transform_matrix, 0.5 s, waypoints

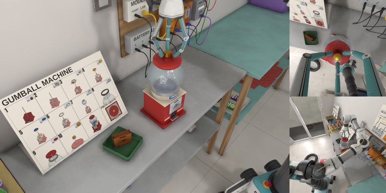R 573 -372 317, 0 0 -100, -99 -17 0, 41, tips 0 -27 200, 23 13 199, -23 13 200. Base. Camera 913 324 802, -25 -69 -68, -94 33 0
matrix: 0.171 -0.985 -0.003 0.573 -0.985 -0.171 0.001 -0.372 -0.002 0.003 -1.000 0.317; gripper: 0.041; thumb: 0.000 -0.027 0.200; index: 0.023 0.013 0.199; middle: -0.023 0.013 0.200
base: 0.000 0.000 0.000

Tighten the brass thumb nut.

matrix: 0.972 -0.233 -0.005 0.573 -0.233 -0.972 -0.002 -0.371 -0.004 0.004 -1.000 0.317; index: 0.022 0.013 0.199
